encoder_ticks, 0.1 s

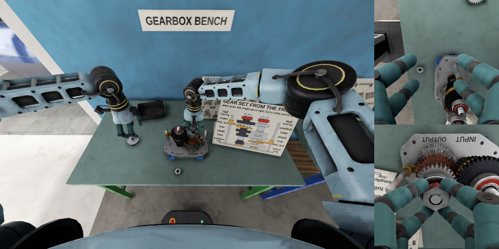R joints 102 10 -120 79 -71 66 151, 504 -27 231, 0 0 -100, 0 100 0, 13, tips 19 -17 131, 19 12 132, -19 9 132, -19 -11 132. L joints 113 57 -114 115 -81 81 55, 433 222 311, 0 0 -100, 100 0 0, 46, tips 19 31 131, 19 -31 131, -19 -31 131, -19 31 131. Torso joints 854. Base. Head 0 52. Camera 130 2 727, 62 0 -78, 0 -100 0
3211,2167,687,2942,1236,2805,3767,13,19,-17,131,19,12,132,-19,9,132,-19,-11,132,3329,2695,752,3359,1123,2965,2675,46,19,31,131,19,-31,131,-19,-31,131,-19,31,131,854,0,0,2048,2049,2634

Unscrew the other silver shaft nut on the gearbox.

3210,2167,689,2943,1233,2806,3746,8,19,-14,130,19,6,130,-19,4,130,-19,-4,129,3329,2695,752,3359,1123,2965,2675,46,19,31,131,19,-32,131,-19,-31,131,-19,32,131,854,0,0,2048,2049,2634
